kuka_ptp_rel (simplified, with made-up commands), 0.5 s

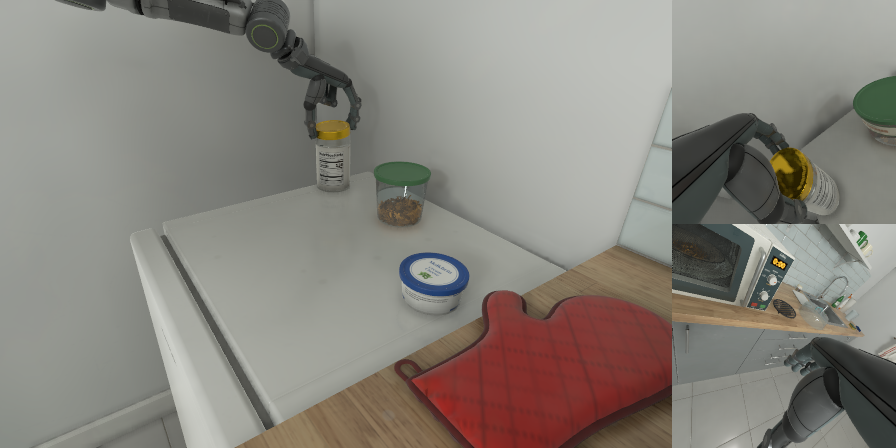R joints 28 47 96 43 -84 12, 687 -494 243, 0 0 -100, 100 0 0, 114, tips 18 -13 147, 25 124 148, 5 125 149, -15 125 145, -33 123 122. L joints -11 75 79 45 -44 44, 452 874 143, 2 10 -99, -73 -68 -9, 78, tips 19 -6 148, 29 -101 149, 8 -102 149, -12 -51 67, -26 -50 61. Torso joints 883. Camera 661 -26 391, -19 86 -47, 98 22 -1

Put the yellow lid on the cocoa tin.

L: PTP_REL {A1 2.41, A2 -0.43, A3 -4.86, A4 9.42, A5 -0.68, A6 -8.42}
L: GRIP(63.3)
